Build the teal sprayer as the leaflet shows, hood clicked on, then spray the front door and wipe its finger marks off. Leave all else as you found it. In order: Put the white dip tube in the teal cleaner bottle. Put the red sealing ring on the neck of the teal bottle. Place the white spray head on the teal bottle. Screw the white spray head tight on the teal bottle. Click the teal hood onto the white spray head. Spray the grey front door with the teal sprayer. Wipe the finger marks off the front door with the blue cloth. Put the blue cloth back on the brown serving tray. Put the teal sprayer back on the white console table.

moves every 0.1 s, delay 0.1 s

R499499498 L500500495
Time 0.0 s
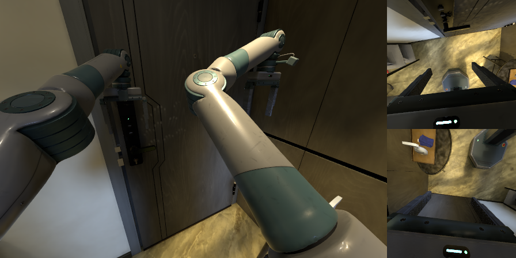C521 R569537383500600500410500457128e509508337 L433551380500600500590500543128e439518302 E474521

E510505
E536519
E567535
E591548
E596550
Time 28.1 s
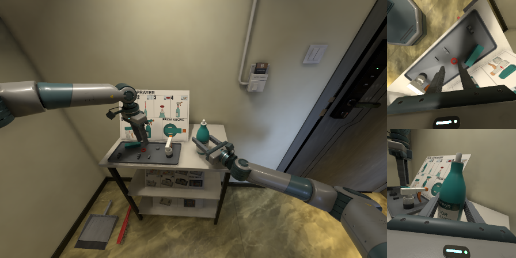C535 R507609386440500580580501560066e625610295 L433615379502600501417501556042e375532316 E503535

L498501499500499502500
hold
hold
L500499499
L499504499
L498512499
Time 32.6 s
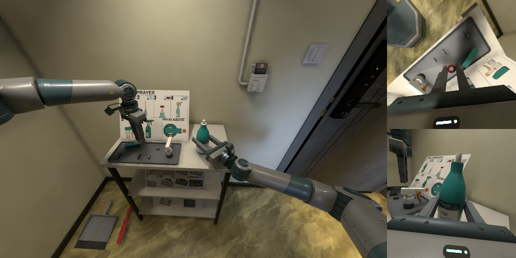C535 R507609386440500580580501560066e625610295 L432611379500600499417500555026e376529316 E503535

L536460499500506500500
L541455499500506500500
L542453499500507500500
L543453499500507500500e534475510
L543454499500507500500
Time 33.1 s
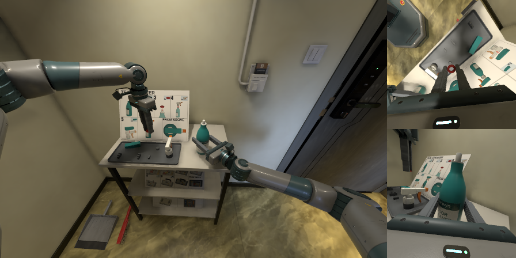C535 R507609386440500580580501560066e625610295 L449592379500600500422500563026e389519321 E503535

L546457499500507500500
L549462499500507500500
L553468498500507500500
L556475499500507500500
L559482499500507499500e550490512
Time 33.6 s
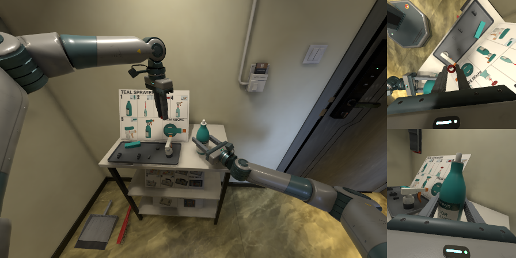C535 R507608386440500580580501560066e625610296 L468575379499600499429500570026e403511325 E503535

L561489499501506499500
L562494498501506499500
L561497499501506500500
L556500499500506500500
L548503499500505500500
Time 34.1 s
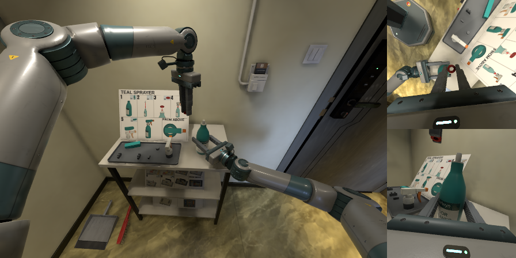C535 R507609386440500580580501560066e624610295 L495570379500600499437500577026e426508330 E503535

L536508498
L524513499
L514517499
L508517499
L504512499501501499500
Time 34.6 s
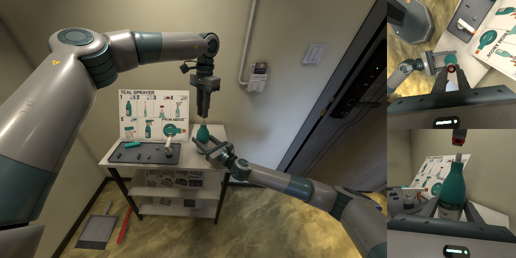C535 R507609386440500580580501560066e624610295 L511575379499600499440500580026e440511332 E503535

hold
hold
hold
hold
hold
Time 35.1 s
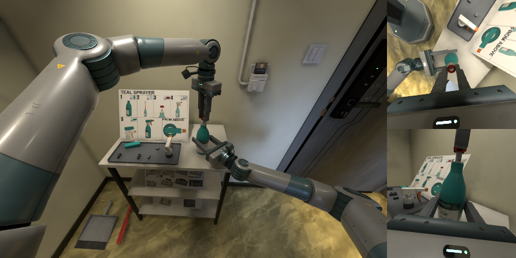C535 R507609386440500580580501560066e624610295 L513578379500600500441500580026e440513333 E503535

hold
L499499498
hold
hold
hold
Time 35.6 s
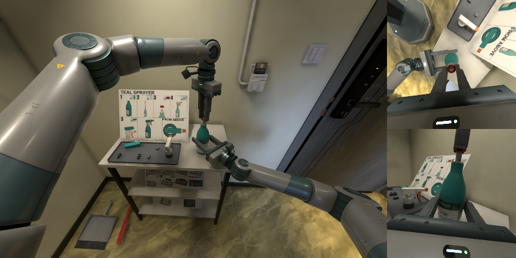C535 R507609386440500580580501560066e624610295 L512578378500600500441500580026e440513333 E503535

hold
L499500499
L499501499
L499502499
hold
L499501499
L499501499
L499502499
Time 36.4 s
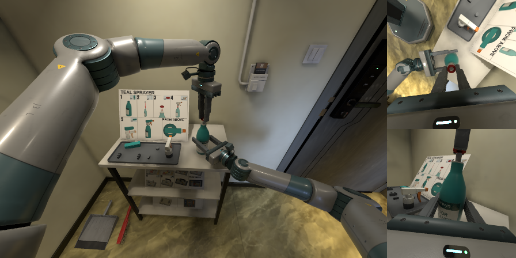C535 R507609386440500580580501560066e624610295 L512579378500600500441500580026e440513333 E503535

hold
L499502499
L499503499
L499504499
L499505499
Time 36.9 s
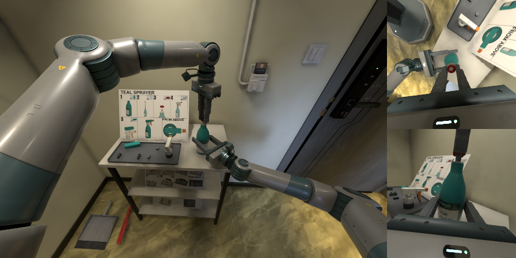C535 R507609386440500580580501560066e624610295 L513580378500600500441500580026e440514333 E503535

L499506499
L499506499
L499505499
L499503499
hold
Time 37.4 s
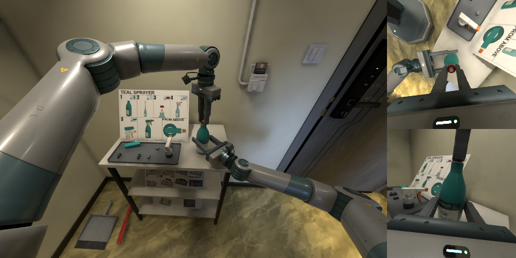C535 R507609386440500580580501560066e624610295 L512583378500600500441500580026e439515334 E503535

hold
hold
L499499498500500500520
hold
hold
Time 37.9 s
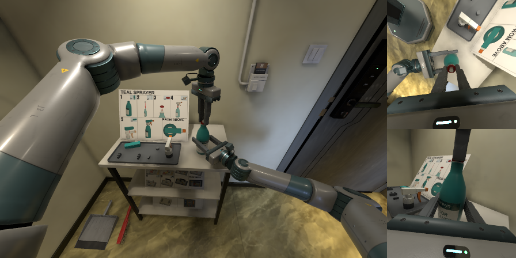C535 R507609386440500580580501560066e624610295 L512584378500600500441500580026e439515334 E503535

hold
hold
hold
hold
hold
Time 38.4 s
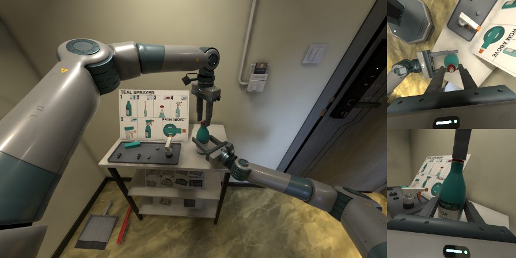C535 R507609386440500580580501560066e624610295 L512584378500600500441500580046e439515334 E503535

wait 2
L499493499
L499483499
L496475498500497500500
L490474497500493500500
L482481495500488500500e487488494
L474492493500484500500e478490494
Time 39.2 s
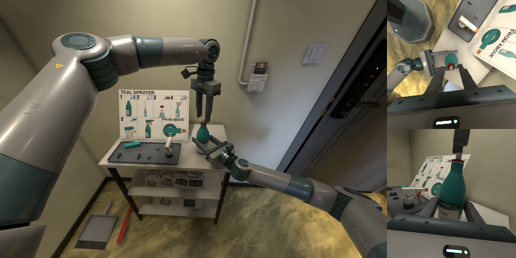C535 R507609386440500580580501560066e624610295 L511577378500600500438500578046e439512333 E503535

L468501493500481500500e472493495
L466505493500480500500
L466506492500479500500
L466505492500479500500
L466509492500479500500
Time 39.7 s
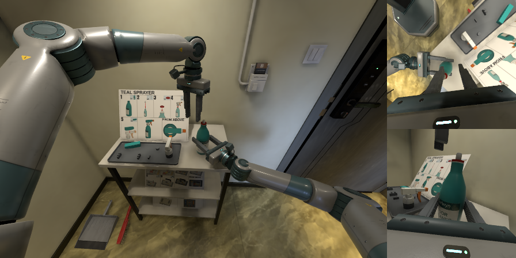C535 R507609386440500580580501560066e624610295 L498577376500600500418500558046e426508330 E503535

L464514492500479500500
L462523491499479500500
L460532490499480500500
L460539490500482500500e466512495
L462541491500484500500
